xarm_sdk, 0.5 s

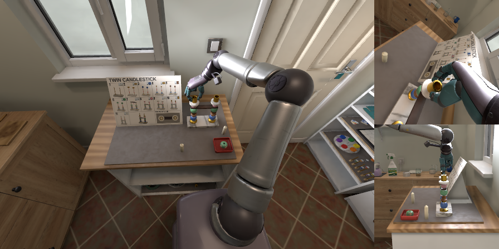R 610 65 225, 0 -1 -100, 4 100 -1, 22, tips 14 27 124, 24 65 125, 6 65 124, -10 40 62, -21 39 56. Base. Head -4 52. Camera 19 147 754, 62 -4 -79, -7 -100 0
arm.set_servo_cartesian([610.1, 64.8, 225.0, -179.6, -0.1, 177.6])
arm.set_gripper_position(199)
arm.move_thumb(13.9, 27.5, 123.6)
arm.move_index(24.2, 65.0, 124.7)
arm.move_middle(6.3, 64.9, 124.5)
arm.move_ring(-9.8, 40.1, 61.7)
arm.move_little(-20.7, 39.4, 56.0)
base.move(0.0, 0.0, 0.0)
head.move(-4.1, 51.6)

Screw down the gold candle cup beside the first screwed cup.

arm.set_servo_cartesian([609.6, 64.1, 224.3, -179.7, 0.1, 113.4])
arm.set_gripper_position(67)
arm.move_thumb(17.0, 43.9, 118.9)
arm.move_index(22.8, 56.7, 122.0)
arm.move_middle(6.1, 56.9, 121.6)
arm.move_ring(-9.8, 41.1, 57.8)
arm.move_little(-21.1, 40.7, 51.9)
base.move(-0.2, 0.1, 0.0)
